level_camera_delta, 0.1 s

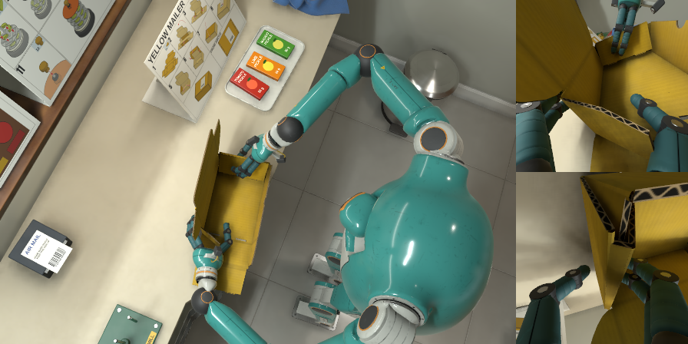R 75 1530 572, -56 82 -12, -16 -25 -95, 39, tips 0 -26 145, 12 33 147, -12 27 146. L -6 1536 381, 5 21 98, 90 41 -13, 83, tips 0 50 145, 12 -50 146, -12 -50 147. Base. Camera 2390, 8 94 33, 100 -9 0

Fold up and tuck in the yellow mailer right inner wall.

R499503500500500500495t500500499i500492499m500496500 L504519499497502503527t500526495i500500500m500500500 B500500500
